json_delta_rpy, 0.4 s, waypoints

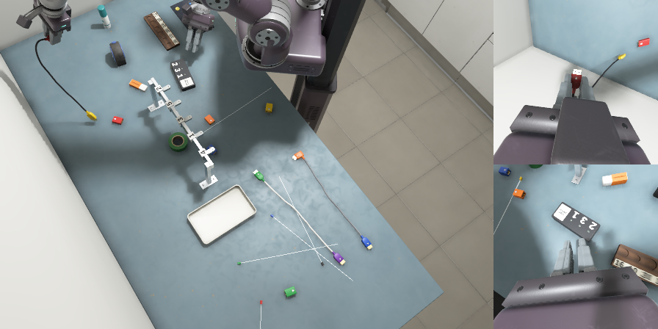R 302 5 67, 19 62 -76, 95 -30 0, 14. L 660 178 285, 34 -1 -94, -67 70 -25, 19. Base. Camera 108 954 1292, -2 -40 -92, -100 -7 5

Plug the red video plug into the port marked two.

{"right": {"position": {"x": 0.2, "y": 0.1, "z": -0.1}}, "left": {"position": {"x": -15.2, "y": 3.2, "z": -4.0}, "rotation": {"roll": 4.7, "pitch": 2.4, "yaw": -13.8}, "grip": 0.00}}
